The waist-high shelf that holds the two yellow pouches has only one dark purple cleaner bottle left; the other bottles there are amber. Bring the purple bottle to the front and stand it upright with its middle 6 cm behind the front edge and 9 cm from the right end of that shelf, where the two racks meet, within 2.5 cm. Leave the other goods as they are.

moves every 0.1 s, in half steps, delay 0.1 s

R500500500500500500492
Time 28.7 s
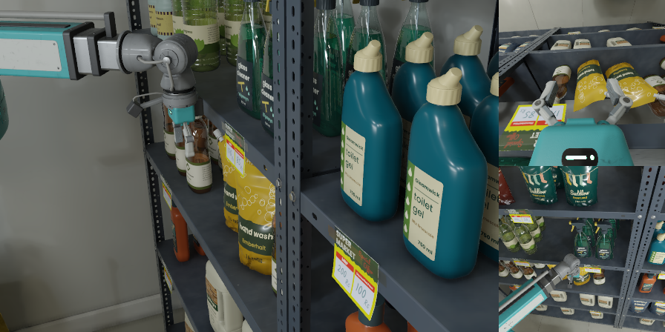C525 R464623532500600500463500593070e439574538

R501500498504504502500
R501500494510512502500
R500498489516520503500
R502496486521526502500
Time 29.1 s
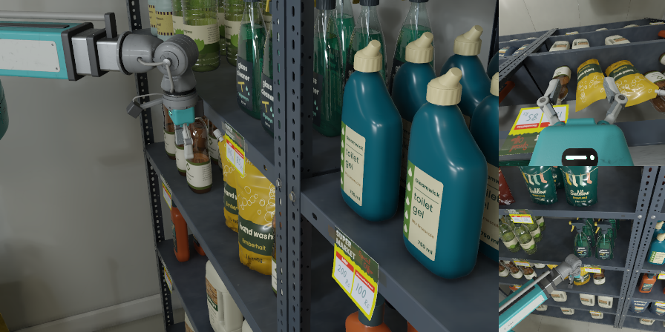C525 R464622531499600507471493595062e440574534

R503494484524528504500
R503492484524528506500
R505492485524528506500
R505488485524528506500
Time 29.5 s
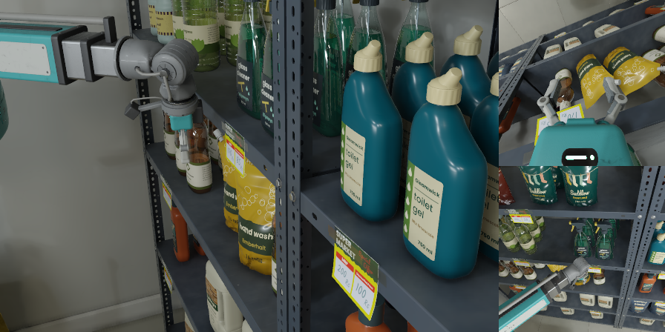C525 R464621527499597525493475597062e442574524

R505486485524528506500
R505484483525528507500
R507484484525528507500
R507484484525528507500
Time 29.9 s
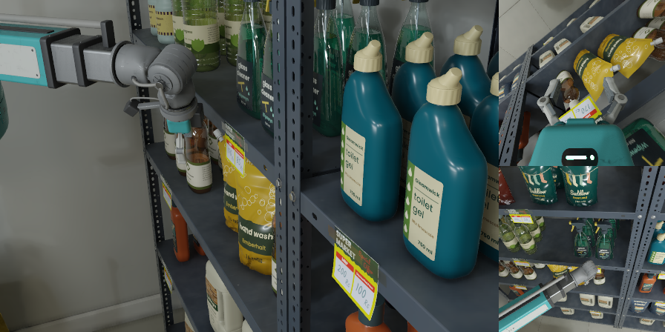C525 R466618523501590543514457589062e443574513

R507480484524526506500
R508478482524526506500
R506478481525528507500
R508476482525528507500
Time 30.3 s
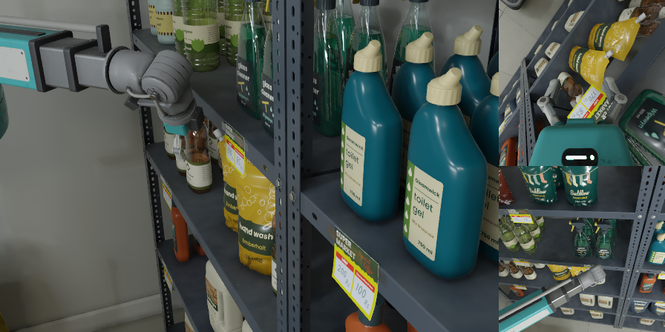C525 R467613520508581558534443575062e442574503

R508476482525528507500
R508474482524528506500
R509474480524528506500
R509472480525528507500
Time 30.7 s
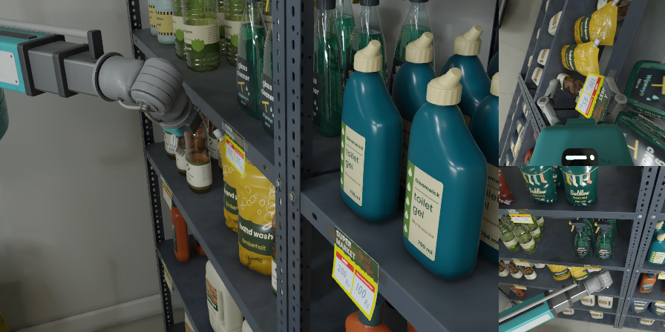C525 R469608515518570569551433554062e440574495

R509472480525526507500
R509472480525526507500
R509470480525528507500
R509470480525528509500
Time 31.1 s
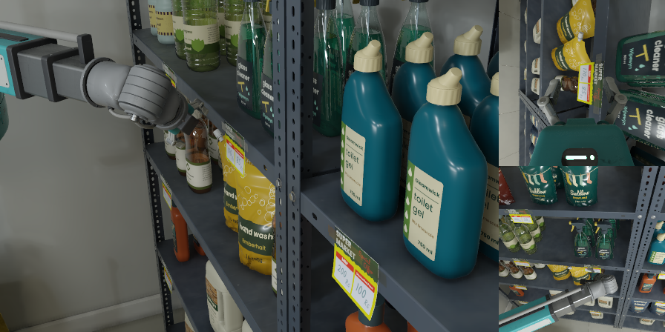C525 R471602511530557577564428528062e437574488

R509470480525528509500
R509470480524528506500
R509470480524526506500
R509470480525526507500
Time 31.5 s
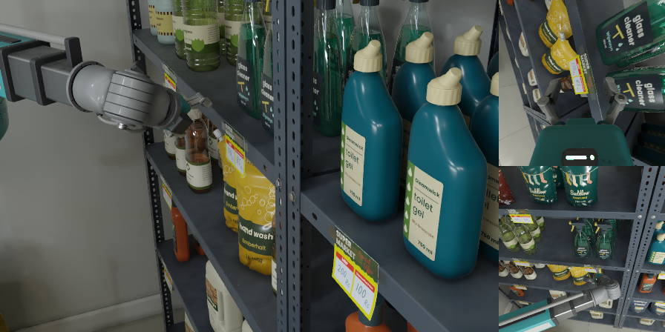C525 R473595506543544579571430501062e433574484

R510472478525528509500
R510472478525528509500
R509472480525526507500
R509472480525526507500
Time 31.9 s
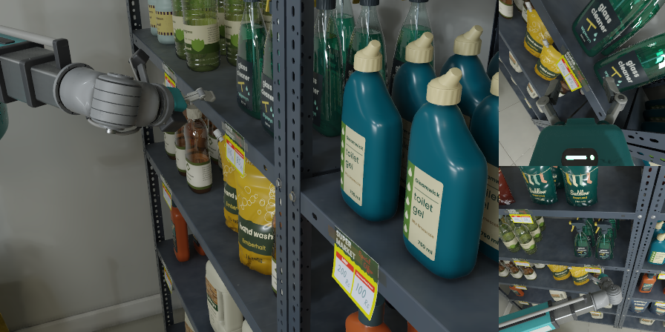C525 R475589501557532576573437473062e429574481

R510476478525526507500
R510476478525526507500
R509476480526526505500
R509476480526526505500
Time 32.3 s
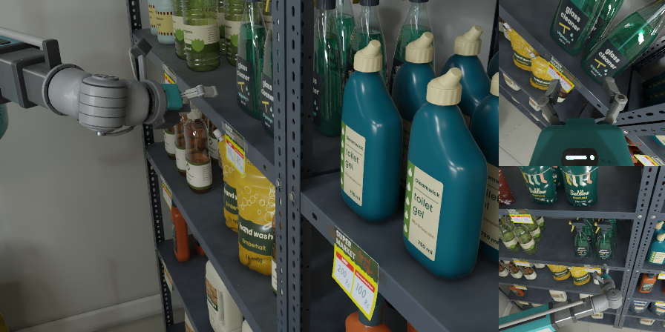C525 R477584497570522569568448448062e425574480

R510478478528526506500
R510480478528526506500
R508480477526526505500
R508480477526526505500
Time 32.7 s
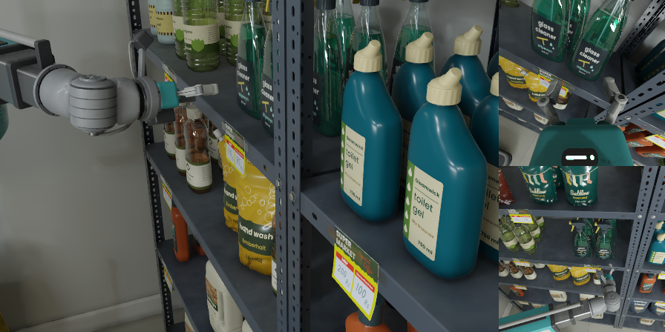C525 R479580492581512557557465426062e422574481

R507482479528526506500
R507482479528526506500
R508484477527524503500
R508484477527524503500
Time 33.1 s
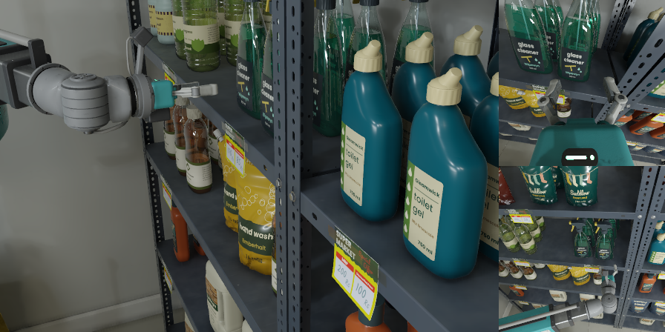C525 R481576487591504542542484411062e419574483

R507486479525522502500
R505488485523516503500
R504494491514510502500
R502498496
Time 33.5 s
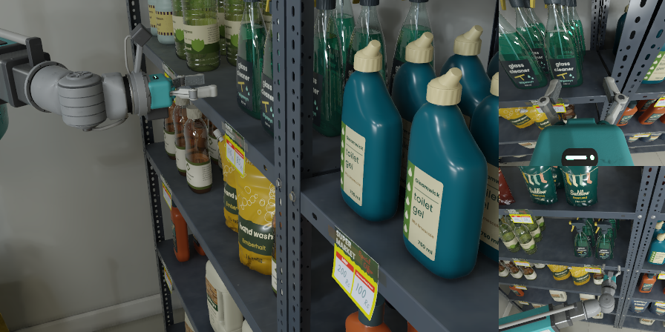C525 R482574483595500531531500405062e418574485

hold
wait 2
R500504500
R500512500e500512500
R500520500e500522500
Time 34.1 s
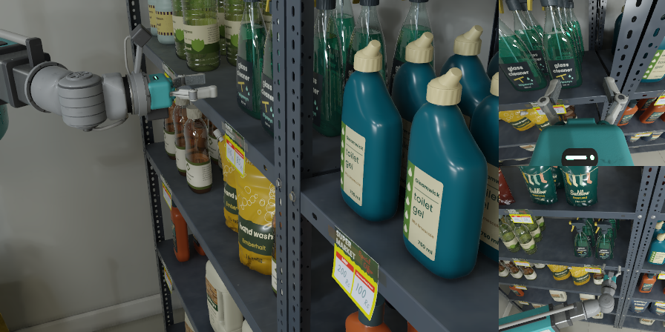C525 R482575483595500531531500405062e418575485

R500530500e500530500
R500538500e500538500
R500544500e500542500
R500550500e500544500
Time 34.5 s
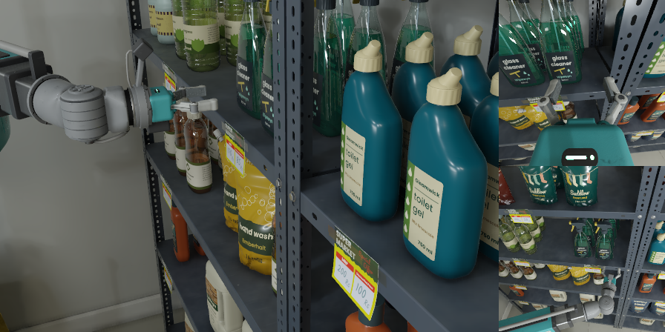C525 R482582483595500531531500405062e418583485

R500556500e500544500
R500554500e500544500
R500552500e500544500
R500550500e500542500
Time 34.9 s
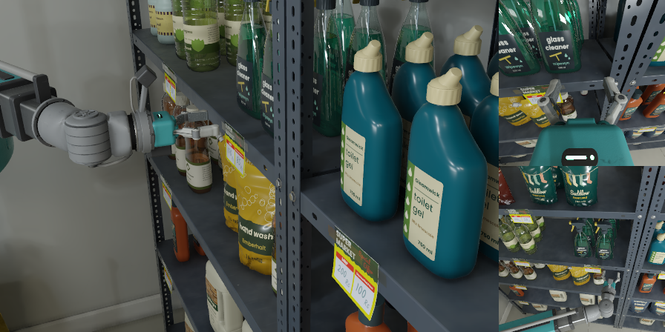C525 R482592483595502531531500405062e418593485

R500548500e500544500
R500550500e500544500
R500550500e500544500
R500550500e500544500
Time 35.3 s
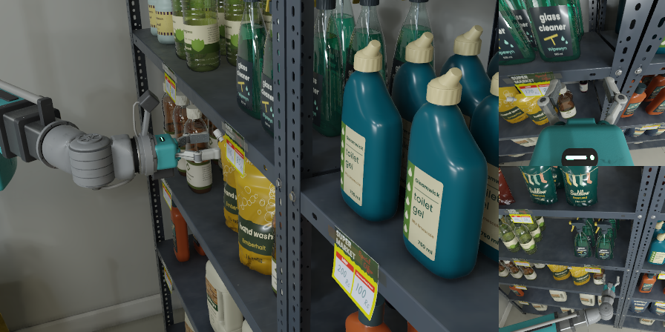C525 R482603483595502531531500405062e418603485

R500550500e500544500
R500550500e500544500
R500550500e500544500
R500550500e500544500
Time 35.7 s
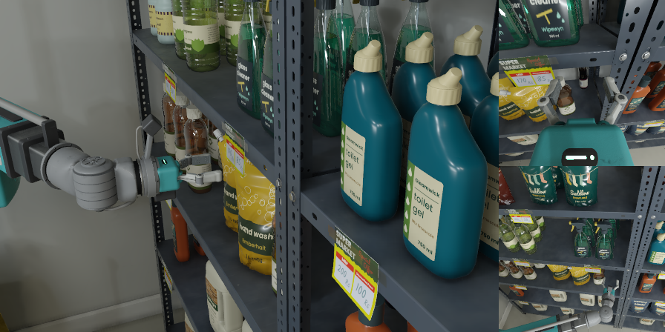C525 R482613483595502531531500405062e418613485

R500550500e499544502
R500548500e499542502
R500548500e499544502
R500550500e499544502
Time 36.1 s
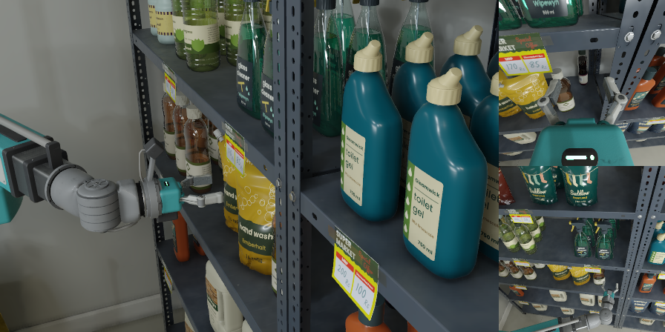C525 R482622483595502531531500405062e418623485

R500548500e499544502
R500548500e499544502
R500550500e499544502
R500550500e499544502
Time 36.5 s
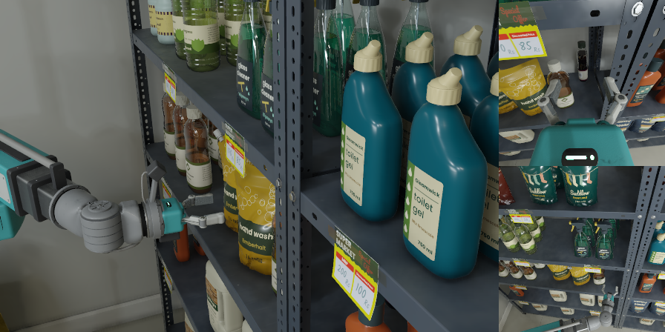C525 R482632483595502531531500405062e418633485

R500550500e499544502
R500548500e499542502
R500544500e499544502
R500538500e499542502
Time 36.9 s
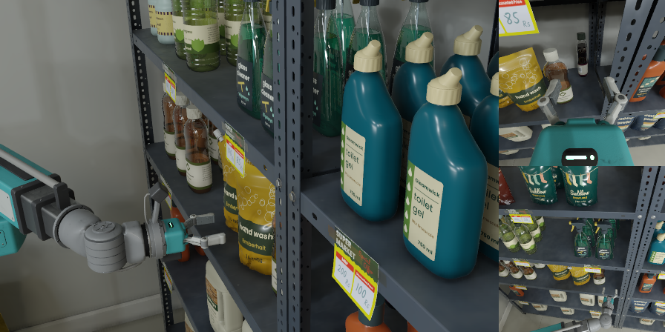C525 R482642483595501531531500405062e418643485

R500530500e499534502
R500518500e499520502
R500508500e499508502
hold
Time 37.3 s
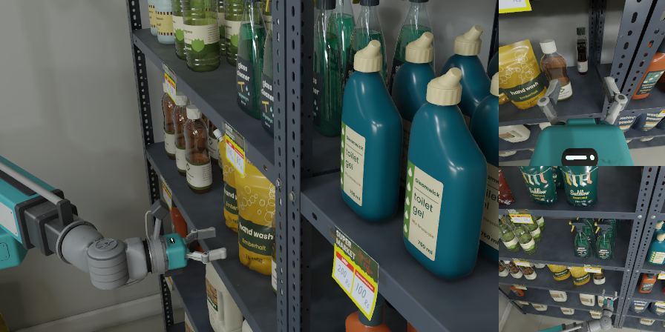C525 R482648483595500531531500405062e418648485

hold
hold
R523500508
R547498518
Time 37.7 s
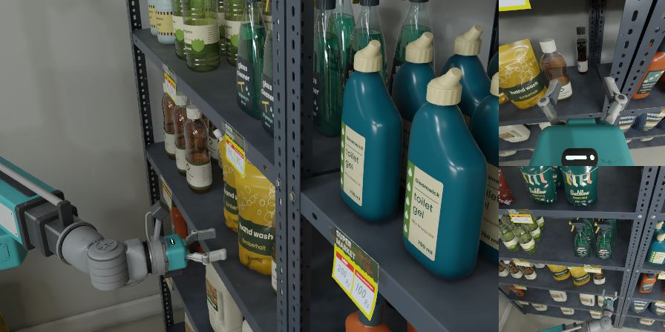C525 R484648484595500531531500405062e419648486

R568498523
R579498528
R587498531500498500500
R590498533501498498500
